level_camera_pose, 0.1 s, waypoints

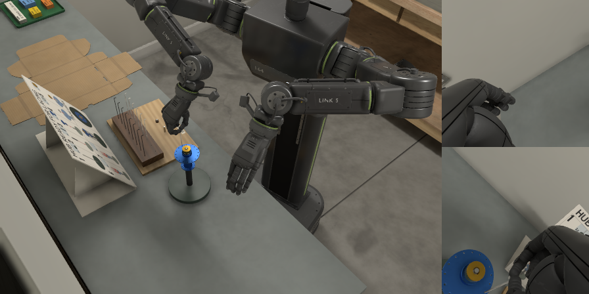R -115 913 842, 7 100 5, -77 9 -64, 0, tips 12 33 90, 16 42 92, 6 37 58, -9 35 52, -18 34 47. L 55 808 612, 0 100 0, 59 0 80, 81, tips 13 10 103, 18 -89 104, 3 -90 105, -11 -90 102, -24 -88 86. Base. Camera 1155, 0 76 65, 100 0 0
R471728460507600505423509436000t500500500i500500500m500500500r500500500l500500500 L514702403500600500559500580081t500500500i500500500m500500500r500500500l500500500 B500500500

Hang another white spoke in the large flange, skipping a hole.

R471744461513599506411515457000t504504498i501496498l501500500
